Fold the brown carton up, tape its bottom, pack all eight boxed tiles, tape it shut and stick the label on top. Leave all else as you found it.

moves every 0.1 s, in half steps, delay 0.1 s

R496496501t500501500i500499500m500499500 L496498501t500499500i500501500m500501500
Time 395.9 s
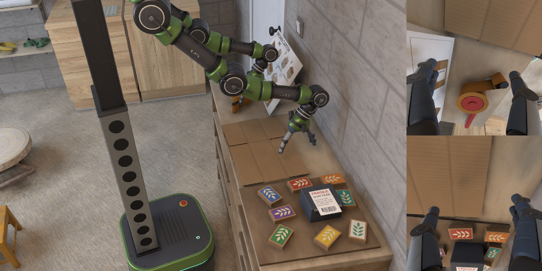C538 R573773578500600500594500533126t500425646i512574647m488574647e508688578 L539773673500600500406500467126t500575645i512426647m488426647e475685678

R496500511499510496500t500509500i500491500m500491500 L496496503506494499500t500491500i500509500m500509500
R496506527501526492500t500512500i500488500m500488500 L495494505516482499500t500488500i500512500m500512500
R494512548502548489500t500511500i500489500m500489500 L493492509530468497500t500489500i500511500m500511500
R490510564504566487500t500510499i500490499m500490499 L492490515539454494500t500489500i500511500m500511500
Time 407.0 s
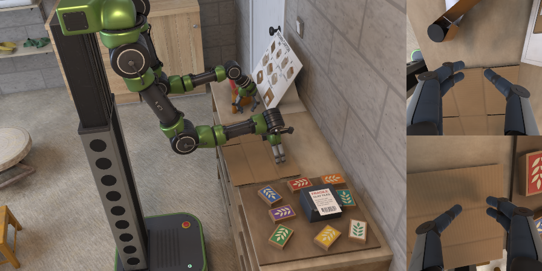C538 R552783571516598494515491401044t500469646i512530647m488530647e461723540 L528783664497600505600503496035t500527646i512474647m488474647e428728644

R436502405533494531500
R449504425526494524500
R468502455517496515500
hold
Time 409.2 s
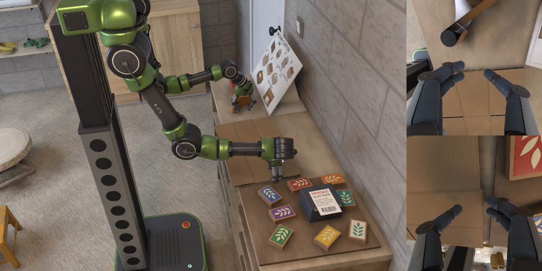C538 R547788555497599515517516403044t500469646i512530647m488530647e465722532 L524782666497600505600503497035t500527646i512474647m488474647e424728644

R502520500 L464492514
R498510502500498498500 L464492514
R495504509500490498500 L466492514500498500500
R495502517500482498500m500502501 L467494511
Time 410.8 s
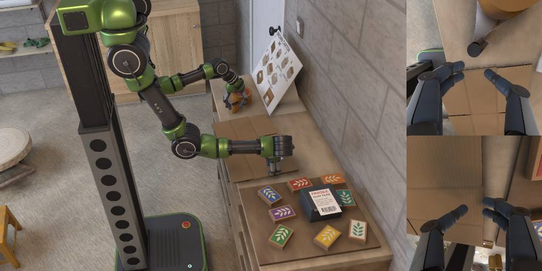C538 R543785561496598522522522405022t500482643i512521645m488520645e464722533 L514780670497600505600503498035t500527646i512474647m488474647e416728641

R477480485515504506500t500496502i500503501m500503501
Rt500504500i500496500m500496500
Rt500498501i500499501m500500501
R498498500500500500500t500503499i500498500m500498500
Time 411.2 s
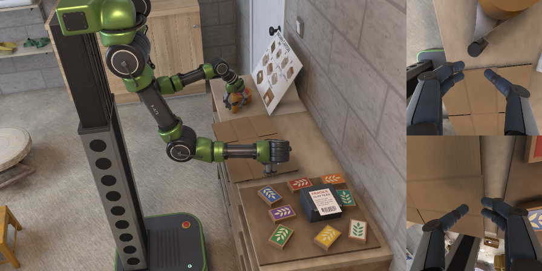C538 R540782559494595530519530407019t500483644i512519645m488518646e461723531 L514780670497600505600503498035t500527646i512474647m488474647e416728641

Rt500496501i500501501m500501501
hold
hold
Rt500499501
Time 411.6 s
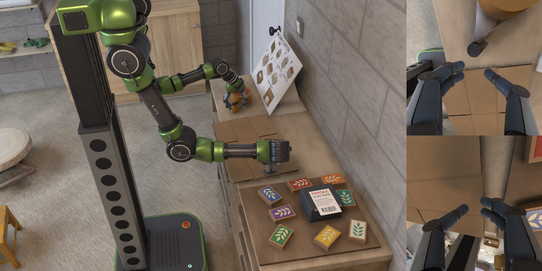C538 R540782559494595529519530406022t500480645i512519646m488519646e460723531 L514780670497600505600503498035t500527646i512474647m488474647e416728641

L498498498
hold
L496498499
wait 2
L498498500
hold
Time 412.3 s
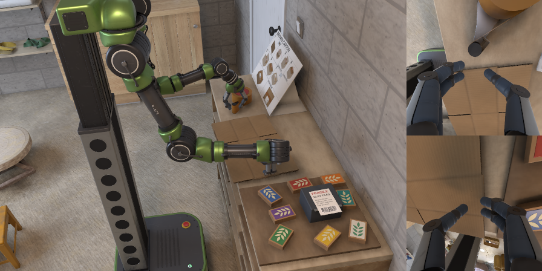C538 R540782559494595529519530406022t500480646i512519646m488519647e460723531 L514780670497600505600503498035t500527646i512474647m488474647e415728641

R498510498 L498506500
R497526494 L498522498
R496542490 L497538494
R496548488 L497554492
R498540490 L495558493
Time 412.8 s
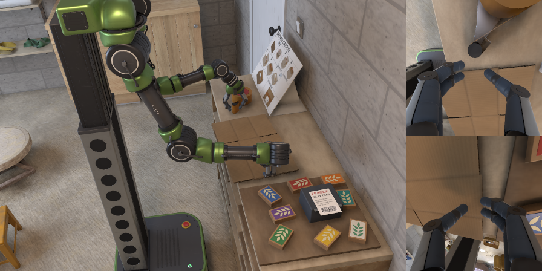C538 R539786558494595529519530406022t500480646i512519646m488519647e461723531 L514783669497600505600503498035t500527646i512474647m488474647e415728641

L495552493
R498512498 L495540495
R496512503 L497526496
R495512507 L497516496
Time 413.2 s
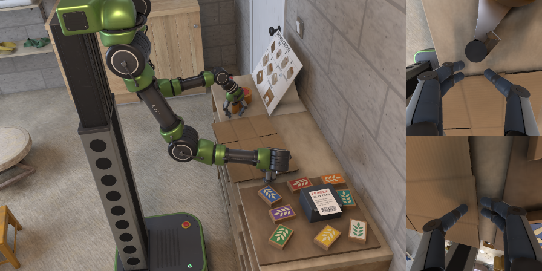C538 R540791557494595529519530406022t500480646i512519646m488519647e462723530 L514792668497600505600503498035t500527646i512474647m488474647e415728641

R495508509 L501506494
R496504511 L500504490
R496502513 L500502488
R496498513 Lt500502500
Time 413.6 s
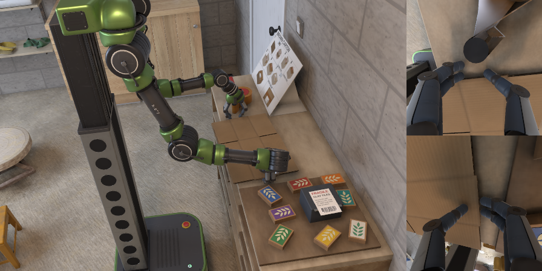C538 R539793558494595529519530406022t500480646i512519646m488519646e462723530 L514794667498600505600503498034t500526645i512474647m488474647e415728641

R495492509 L499502492
R495484507502498500500
R497474507504498501500i500497500 Lt500503501
R497462507506500501500m500496499
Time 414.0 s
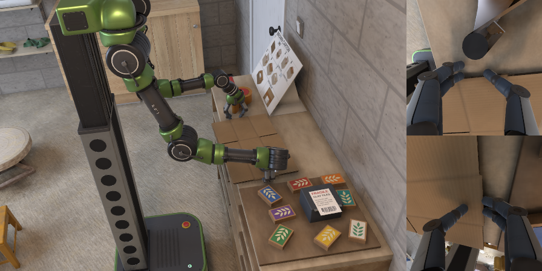C538 R539792559494596529519530406025t500480646i512522647m488522647e461723531 L514794667497600505600503498034t500525645i512474647m488474647e415728641

R497454509506500501500i500494499m500495499 Lt500504501
R496446513508500501500m500493499 L497502496
R495442517510500500500i500492498m500492498 Lt500504501
R493440521512498498500i500491498m500491498 L498502498
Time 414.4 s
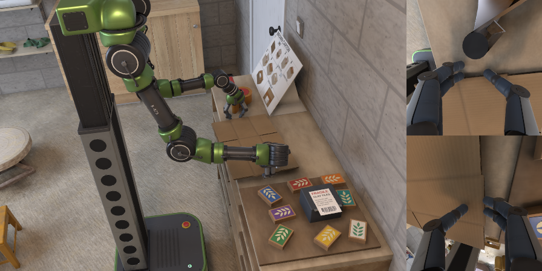C538 R539785560494595532519532407027t500480646i512524648m488524648e460723531 L514794667497600505600503498034t500526645i512474647m488474647e415728641

R490442524513498494500i500489497m500489497 L498502498t500505501
R488442528517498491500i500488497m500488497 L498502498
R489444532518498489500i500486496m500486496
R489456530516498489500i500484496m500484496 L497502496m500499499
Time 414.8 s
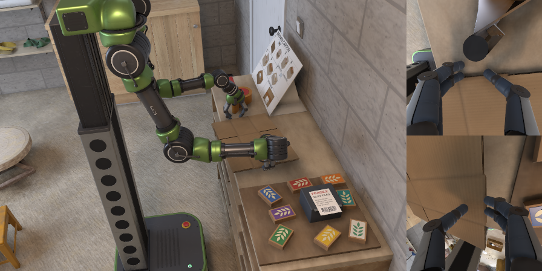C538 R538775562497593537520537409029t500480646i512526648m488526648e457724531 L514794667497600506600503499034t500526645i512474647m488474647e415728641

R492474524i500484496m500485496 Lt500505501
Ri500489497
Lt500505501
Ri500494498m500494499 Lm500500501
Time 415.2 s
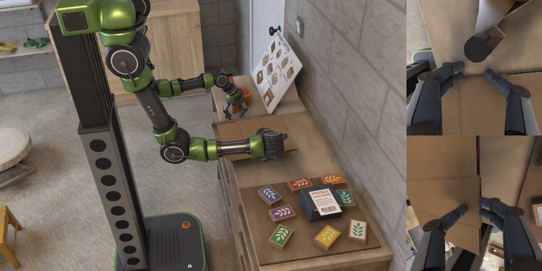C538 R538769566501590543523542412018t500480646i512515646m488515645e455725531 L514794667498600505600503499036t500527645i512474647m488474646e415728641

Ri500496498m500496500
R495500509504500499500i500497499m500497501 Lt500505502
R495490517508500497500i500498499m500498501 Lm500501500
R492476524511498492500i500498499m500498501 L499502494
R491464532516498487500i500498499m500499501 L500504488
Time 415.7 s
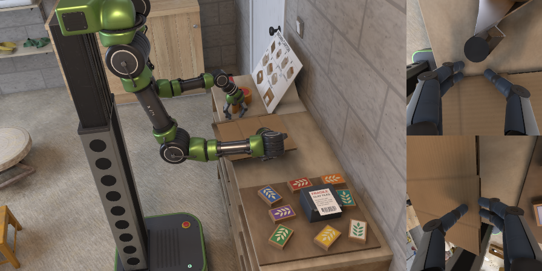C538 R537768566501590544523543412018t500480646i512516646m488515645e455725531 L514793667498600505600503499036t500527646i512474647m488473647e415728641

R489458534518498485500i500498499 L503504479
R488456538519498483500m500500502 L504504473t500506501
R488460540517496483500i500498500 L505504467494502501500
R487466545514496484500m500500502 L503502467486502498500
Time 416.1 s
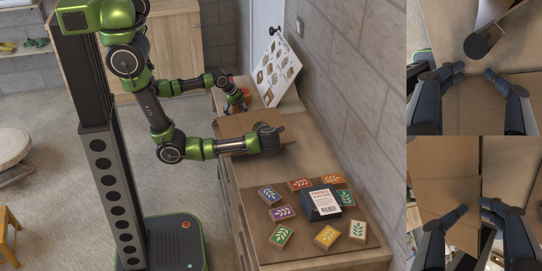C538 R537761570508586551527547416020t500480646i512517646m488516645e451726531 L514793667498600506600502499035t500526646i512474647m488474647e415728641

R486472549510498486500m500501502 L503500467475504496500
R488474549506500489500i500500501m500501501 L502498473469504495500t500505500
R484478551i500499500m500502500 L504496477465502494500
R484484553 L504496477465502494500
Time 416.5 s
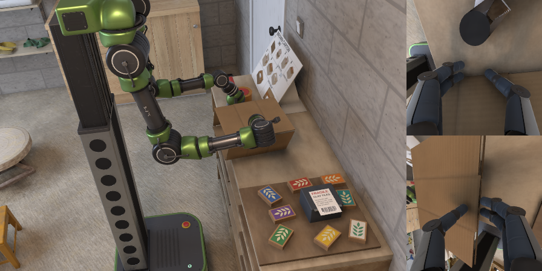C538 R535754577515581556532550420021t500480645i512519647m488517647e447727532 L515793662499600496600500499037t500529646i512474647m488474647e415728641

R485490555m500501499 L504494477464502492500t500502500
R487498555m500501499 L502494477464502492500i500499500
R485504555t500502500 L502496477464502492500t500501500
R485508555i500498499 L499496484468502493500t500499500
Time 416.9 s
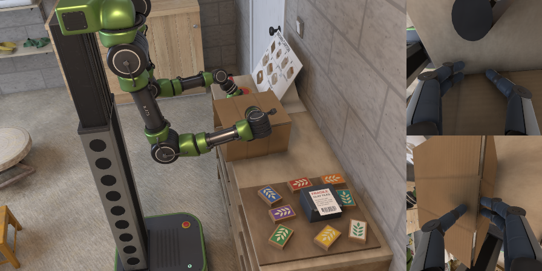C538 R533751586515581557533550420024t500478646i512519647m488519647e446727534 L516793659503597476600496499039t500530646i512475646m488474647e416728641

R484512551 L499494494473502494500i500498501
R487514545 L494476515481502495500
R489514534t500507498i500497499m500497499 L492454536t500499500
R490514528t500508497i500496499m500496499 L487430559t500499500
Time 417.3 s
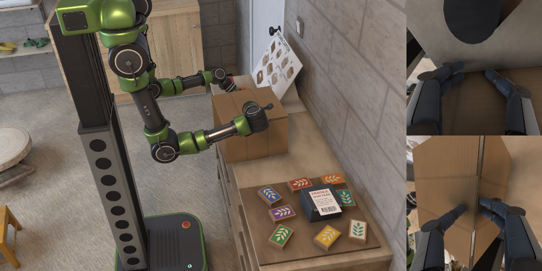C538 R532751595515580557533550420026t500476646i512518646m488520646e444727535 L516792658506592461600493499038t500529646i512474647m488474647e418728642

R490514526 L482416574498500498500t500498500i500501500
R489514532496500499500 L479412584498500500500
R488516538492502499500i500498500 L478414591
R487520547486504502500 L479418597
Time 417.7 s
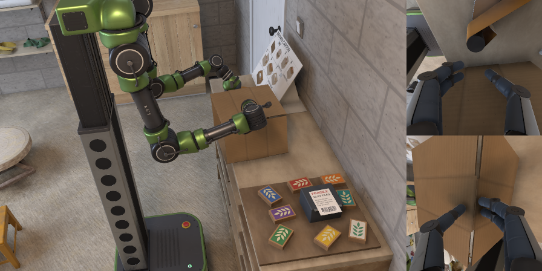C538 R531752600516581557533550420024t500476645i512516646m488519646e444727536 L513779669507591459600492500037t500528646i512474647m488474647e420728643

R486524553483504505500 L478422599
R485528555481504509500 L478424601
R485530555481504509500 L477426597
R486532551481504509500 L480432588
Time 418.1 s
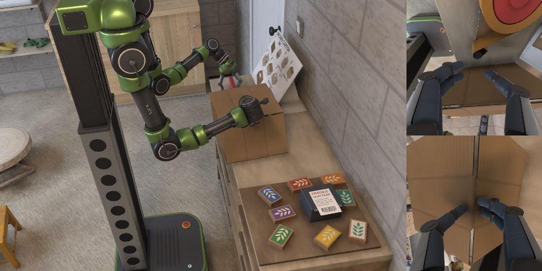C538 R529756608515585550530544415021t500478645i512515646m488517646e445727538 L510765686507591458600492500036t500527646i512474647m488474647e426728650

R489530546483504507500t500505499 L481442572
R490526536485502507500t500500501i500505501m500503501 L487462545
R492520528489502506500t500499502 L491480522
Rt500498502i500504501 L497492505
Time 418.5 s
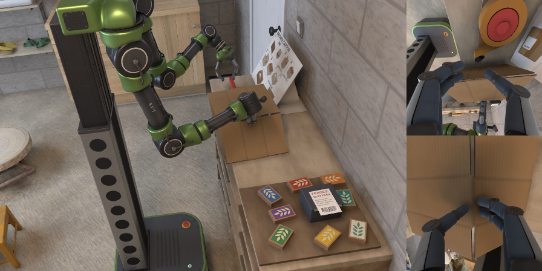C538 R527761617511591541526537411017t500482644i512515646m488516646e448726541 L507756699507591458600492500036t500527646i512474647m488474647e431726658

hold
Rt500498501
hold
hold
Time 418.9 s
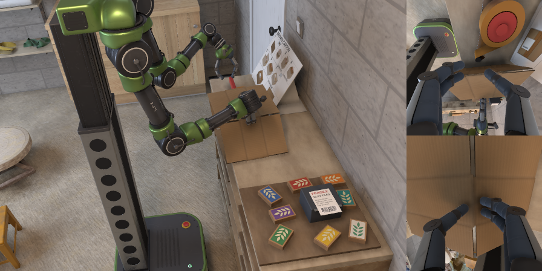C538 R527762618510592538525535410021t500481646i512519647m488519646e449726542 L507755700507591458600492499036t500527646i512474647m488474647e432726659

hold
Rt500498501
L500500498
Rt500497501
hold
Rt500498500
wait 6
Rt500501500
hold
Rm500500501
hold
Rm500500501
hold
hold
Rt500501499
Rt500502499
hold
Rt500501500m500501501
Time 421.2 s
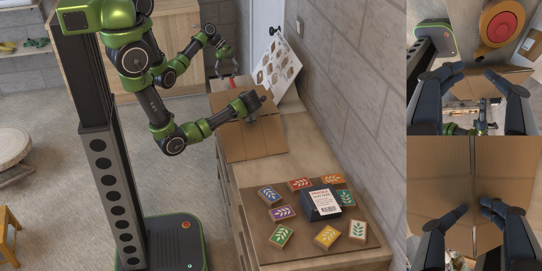C538 R527762618510592538525534410021t500480645i512519647m488519647e449726542 L507755700507591458600492499036t500527646i512474647m488474647e432726659

Rt500500501
hold
Rt500499500
Rt500499500
Rm500501500
hold
Rm500502500
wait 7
Rm500500501
hold
hold
Rt500499501
hold
Rm500499500
Rt500499500
hold
hold
Rt500499500
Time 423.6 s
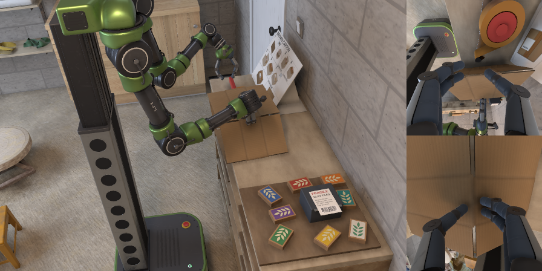C538 R527762618510592538525535410022t500480645i512519647m488519647e449726542 L507755700507591458600492499036t500527646i512474647m488474647e432726659

Rm500500499
hold
hold
hold
R498502498
Rm500500501
hold
hold
hold
hold
hold
hold
Rt500500501
Rm500501500
hold
hold
hold
hold
Rt500499500
hold
hold
hold
Rm500499500
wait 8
R499498494502500498500
R500490486504500497500
